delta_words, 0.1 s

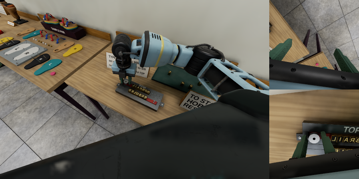R -50 400 325, -1 100 0, 98 1 -20, 35. L -363 127 135, 0 100 0, -95 0 -30, 110. Base. Head -17 56. Camera 440, 0 83 56, 100 0 0

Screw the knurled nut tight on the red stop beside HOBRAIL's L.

R right 0 tipaway 1 ccw 28 L right 0 B500500500 E500500
